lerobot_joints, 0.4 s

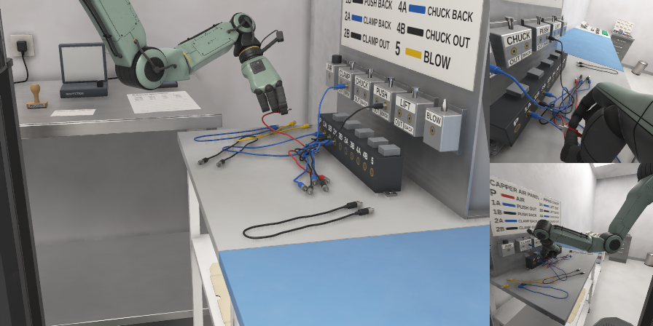R joints -36 22 85 -41 -111 122, 594 190 94, 35 2 -94, -5 -100 -4, 0, tips 22 42 128, 25 66 131, 8 54 75, -13 52 67. Torso joints 754. Base. Camera 219 -1326 477, 17 93 -32, 98 -18 -1
{"j1.pos": -36.2, "j2.pos": 21.6, "j3.pos": 85.2, "j4.pos": -41.5, "j5.pos": -111.1, "j6.pos": 122.0, "grip.pos": 0, "thumb_x.pos": 22.2, "thumb_y.pos": 42.0, "thumb_z.pos": 128.1, "index_x.pos": 25.3, "index_y.pos": 66.3, "index_z.pos": 131.0, "middle_x.pos": 8.2, "middle_y.pos": 54.1, "middle_z.pos": 75.1, "ring_x.pos": -13.4, "ring_y.pos": 51.9, "ring_z.pos": 67.2, "t1.pos": 754.2, "forward.pos": 0.0, "left.pos": 0.0, "turn_left.pos": 0.0}

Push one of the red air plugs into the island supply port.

{"j1.pos": -36.2, "j2.pos": 21.9, "j3.pos": 86.3, "j4.pos": -41.8, "j5.pos": -112.1, "j6.pos": 121.0, "grip.pos": 0, "thumb_x.pos": 23.8, "thumb_y.pos": 52.4, "thumb_z.pos": 123.9, "index_x.pos": 26.2, "index_y.pos": 56.0, "index_z.pos": 125.5, "middle_x.pos": 8.1, "middle_y.pos": 54.8, "middle_z.pos": 74.4, "ring_x.pos": -13.5, "ring_y.pos": 52.7, "ring_z.pos": 66.4, "t1.pos": 710.9, "forward.pos": 0.0, "left.pos": 0.0, "turn_left.pos": 0.0}
